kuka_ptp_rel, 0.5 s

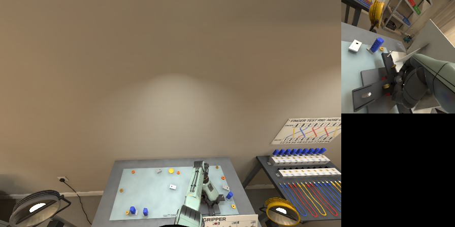R joints 18 21 57 -30 -102 115, 467 -230 86, -10 10 -99, -71 -71 0, 10, tips 20 35 129, 24 76 131, 8 53 91, -13 49 82. Torso joints 833. Base. Camera 117 7 1068, 80 5 -60, 7 -100 0

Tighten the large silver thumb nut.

PTP_REL {A1 -0.06, A2 -0.07, A3 0.14, A4 -0.01, A5 -0.08, A6 0.03}
GRIP(17.4)
SET_thumb({thumb_x -8.1, thumb_y -6.6, thumb_z 1.0})
SET_index({index_x 7.9, index_y 7.0, index_z 1.9})
